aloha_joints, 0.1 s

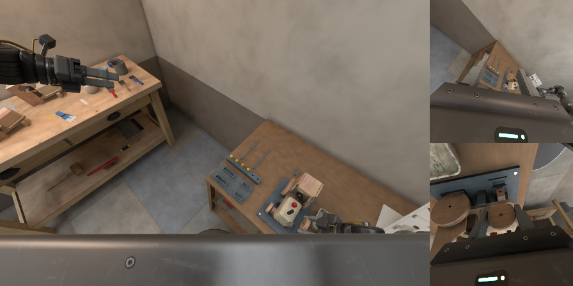R joints 22 81 -101 122 9 -18 39, 215 -365 906, 30 40 -87, -77 63 2, 55. L joints 92 73 -80 108 -42 24 -54, 557 316 1335, 44 -75 -50, -43 -66 61, 70. Torso joints 935. Base. Head 0 55. Camera 122 -1 1620, 57 0 -82, 0 -100 0
[1.605, 1.282, -1.396, 1.892, -0.732, 0.419, -0.945, 0.64, 0.388, 1.407, -1.771, 2.133, 0.150, -0.314, 0.689, 0.50, 0.935, 0.000, 0.000, 0.000, -0.002, 0.959]

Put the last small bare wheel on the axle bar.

[1.603, 1.284, -1.397, 1.893, -0.729, 0.419, -0.947, 0.64, 0.360, 1.301, -1.851, 2.034, 0.310, -0.342, 0.685, 0.40, 0.936, 0.000, 0.000, 0.000, -0.002, 0.959]
